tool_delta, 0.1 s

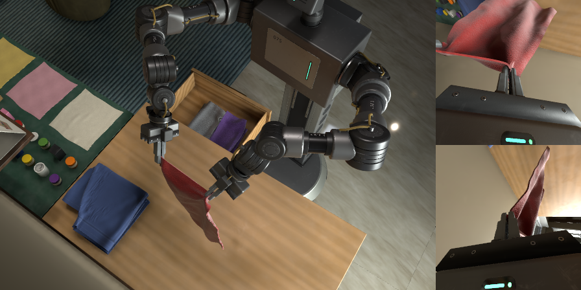R -214 1179 557, -10 79 -61, 72 48 50, 3. L -52 1178 437, -59 78 -22, 63 27 -73, 4. Base. Camera 2482, -2 89 46, 100 3 0

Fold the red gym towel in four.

R493475516501502494497 L479507512496498498499 B500500500
